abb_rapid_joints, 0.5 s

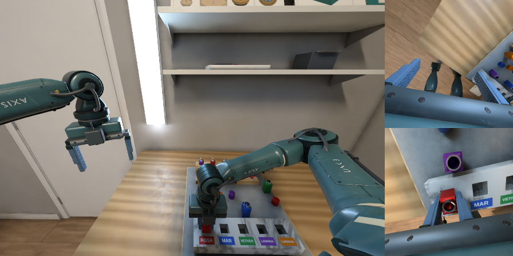R joints 92 53 -109 129 -101 76 -78, 338 -189 68, 1 -1 -100, -42 -91 0, 27. L joints 110 19 -91 78 -72 100 -119, 492 62 305, 0 0 -100, 0 -100 0, 110. Torso joints 427. Base. Camera 114 -38 541, 84 -37 -40, -41 -91 0
T_ROB_R: MoveAbsJ [92.5,52.9,-109.4,129.0,-100.7,76.0,-77.9], vmax, fine, tool0;
T_ROB_R: g_MoveTo 27.3;
T_ROB_L: MoveAbsJ [110.4,18.8,-90.7,78.2,-72.1,99.6,-119.2], vmax, fine, tool0;
T_ROB_L: g_MoveTo 110.0;
Set_torso [427.3];
Set_base [0.0,0.0,0.0];

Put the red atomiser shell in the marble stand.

T_ROB_R: MoveAbsJ [92.4,52.9,-109.4,129.0,-100.8,75.9,-77.9], vmax, fine, tool0;
T_ROB_R: g_MoveTo 43.7;
Set_base [-0.2,0.0,0.0];
